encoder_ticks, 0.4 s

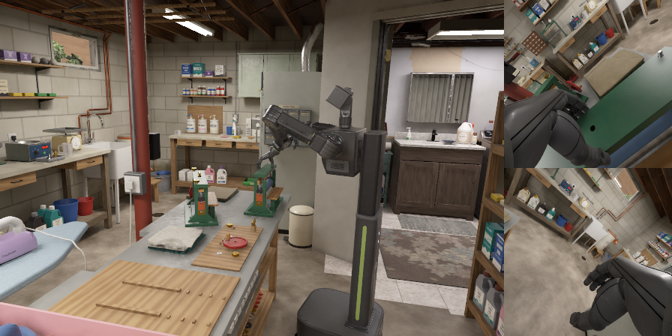R joints 89 82 -84 90 70 -50 24, 565 -519 301, 18 -6 -98, 96 -18 19, 44, tips 12 11 105, 18 67 105, 4 67 105, -11 68 102, -23 70 92. L joints 120 14 -124 113 69 -68 119, 501 22 239, 2 -2 -100, -97 -25 -2, 62, tips 13 -2 105, 17 -76 105, 3 -77 105, -11 -77 102, -23 -72 92. Torso joints 769. Base. Camera -404 1861 667, 47 -86 -20, -88 -48 2
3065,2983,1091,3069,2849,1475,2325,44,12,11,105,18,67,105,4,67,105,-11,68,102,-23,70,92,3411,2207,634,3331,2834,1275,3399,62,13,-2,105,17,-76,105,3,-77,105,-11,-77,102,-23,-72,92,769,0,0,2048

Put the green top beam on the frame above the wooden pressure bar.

3064,2985,1090,3073,2847,1477,2327,43,12,11,105,18,68,106,4,66,105,-10,68,102,-23,69,92,3450,2218,655,3332,2882,1264,3367,4,18,-43,97,17,-54,103,4,-66,104,-10,-73,103,-24,-72,92,771,0,0,2048
